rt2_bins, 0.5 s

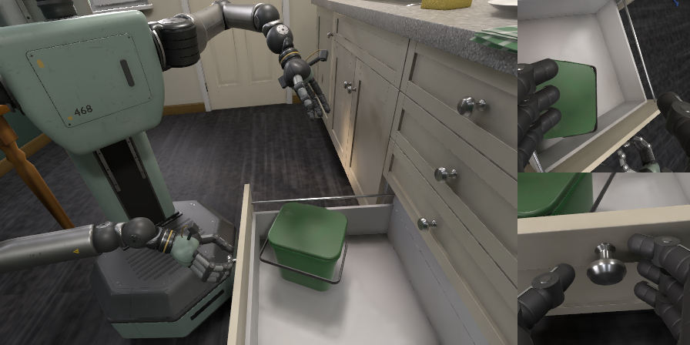R 380 61 227, 62 61 -50, 70 -71 1, 52, tips 0 -34 145, 23 28 146, 0 36 147, -23 33 146. L 397 417 532, 72 -25 -65, 23 -80 56, 82, tips 0 55 146, 23 -45 147, 0 -45 147, -23 -45 147. Camera 803 -139 810, -63 52 -57, 69 72 -10

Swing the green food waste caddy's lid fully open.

0 107 115 171 118 126 140 66 128 114 128 128 143 129 128 142 128 128 141 129 152 116 41 109 106 179 149 128 117 129 128 136 128 128 136 128 128 136 128
